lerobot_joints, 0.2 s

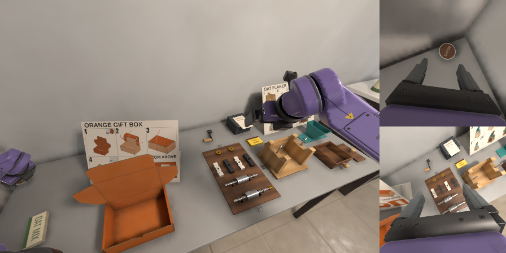R joints 94 43 113 108 37 111 12, 555 -128 365, 56 13 -82, 22 -97 0, 94. L joints 41 102 103 78 51 56 72, 296 822 68, 1 58 -81, 100 -1 0, 72. Torso joints 776. Base. Camera 132 20 680, 73 17 -66, 23 -97 0
{"right_j1.pos": 94.0, "right_j2.pos": 43.5, "right_j3.pos": 112.9, "right_j4.pos": 108.4, "right_j5.pos": 37.4, "right_j6.pos": 111.3, "right_j7.pos": 12.4, "right_grip.pos": 100, "left_j1.pos": 41.3, "left_j2.pos": 102.4, "left_j3.pos": 103.3, "left_j4.pos": 77.5, "left_j5.pos": 51.2, "left_j6.pos": 56.4, "left_j7.pos": 71.5, "left_grip.pos": 77, "t1.pos": 776.0, "forward.pos": 0.0, "left.pos": 0.0, "turn_left.pos": 0.0}

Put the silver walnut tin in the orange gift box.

{"right_j1.pos": 94.0, "right_j2.pos": 43.4, "right_j3.pos": 112.9, "right_j4.pos": 108.3, "right_j5.pos": 37.4, "right_j6.pos": 111.3, "right_j7.pos": 12.4, "right_grip.pos": 100, "left_j1.pos": 42.8, "left_j2.pos": 93.7, "left_j3.pos": 108.2, "left_j4.pos": 65.7, "left_j5.pos": 45.9, "left_j6.pos": 68.8, "left_j7.pos": 70.7, "left_grip.pos": 77, "t1.pos": 776.0, "forward.pos": 0.0, "left.pos": 0.0, "turn_left.pos": 0.0}
